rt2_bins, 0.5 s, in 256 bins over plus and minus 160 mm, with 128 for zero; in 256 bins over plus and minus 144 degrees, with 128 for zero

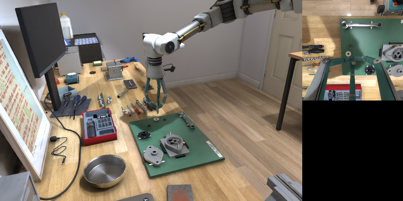R 521 -549 111, 0 0 -100, 54 84 0, 7, tips 0 -9 199, 10 5 199, -8 4 199. Base. Camera 834 381 605, -26 -86 -43, -95 32 -5

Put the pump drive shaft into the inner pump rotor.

0 129 217 131 128 128 128 255 128 128 128 128 128 128 128 129 128 128 128 128
